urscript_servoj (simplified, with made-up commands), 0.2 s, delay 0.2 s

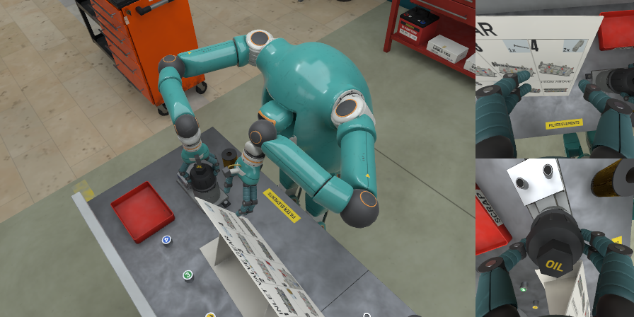R joints 97 40 -73 97 -85 89 91, 439 -33 130, -1 1 -100, -97 24 1, 73, tips 0 -46 146, 12 44 147, -12 44 147. L joints 77 70 -37 129 -101 99 -23, 441 203 247, 47 -4 -88, -9 -100 -1, 75, tips 0 47 145, 12 -46 147, -12 -46 147. Torso joints 479. Base. Camera 716 828 1202, -29 -59 -75, -83 55 -11
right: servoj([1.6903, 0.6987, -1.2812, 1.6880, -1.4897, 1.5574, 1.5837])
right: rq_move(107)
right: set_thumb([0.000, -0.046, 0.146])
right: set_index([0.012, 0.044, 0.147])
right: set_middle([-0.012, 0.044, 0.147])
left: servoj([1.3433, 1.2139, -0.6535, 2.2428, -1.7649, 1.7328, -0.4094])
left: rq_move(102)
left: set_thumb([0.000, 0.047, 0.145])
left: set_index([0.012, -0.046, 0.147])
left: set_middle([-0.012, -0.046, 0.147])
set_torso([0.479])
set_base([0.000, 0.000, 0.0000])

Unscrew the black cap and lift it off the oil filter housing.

right: servoj([1.6732, 0.6938, -1.2548, 1.6871, -1.5027, 1.5795, 0.7183])
right: rq_move(141)
right: set_thumb([0.000, -0.012, 0.139])
right: set_index([0.012, 0.018, 0.143])
right: set_middle([-0.012, 0.016, 0.142])
left: servoj([1.3446, 1.2126, -0.6542, 2.2429, -1.7653, 1.7341, -0.4082])
